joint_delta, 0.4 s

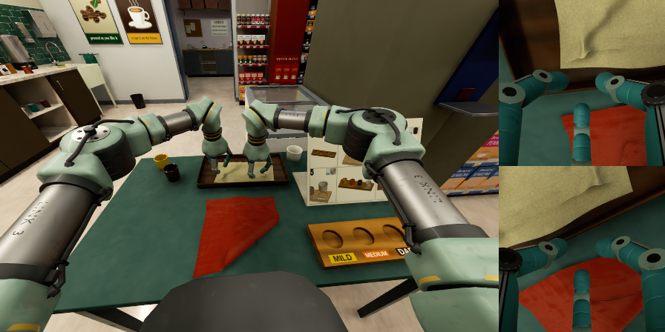R joints 101 16 -103 74 -114 96 -2, 613 -78 101, 15 -2 -99, -85 -51 -11, 32, tips 0 -24 147, 21 12 146, -21 12 147. L joints 98 10 -99 57 -115 97 -52, 655 68 100, 14 -2 -99, 35 -93 7, 32, tips 0 24 147, 21 -12 146, -21 -12 146. Torso joints 254. Base. Head -5 38. Camera 113 -8 522, 78 -7 -62, -9 -100 0

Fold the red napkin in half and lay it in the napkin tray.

R493469544646468555869500t500500500i500500500m500500500 L514565494626512512340501i500500500m500500500 B500500500
